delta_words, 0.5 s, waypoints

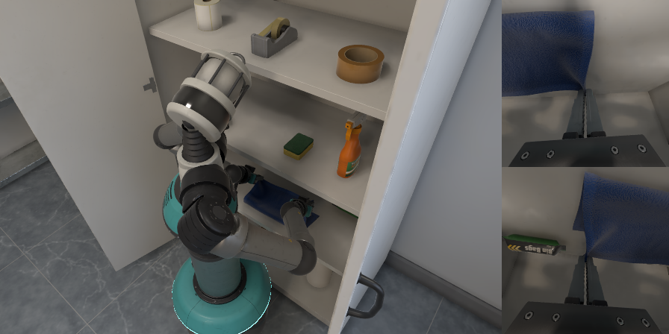R 183 1082 902, 40 62 67, -86 0 51, 3. L -10 1082 1051, 43 69 58, -81 1 59, 3. Camera 1170, -3 70 72, 100 4 0

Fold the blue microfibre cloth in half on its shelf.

R left 42 up 33 near 54 tipnear 3 cw 3 tipleft 3 open 2 L left 39 up 31 near 50 tipaway 1 ccw 1 tipleft 1 open 2
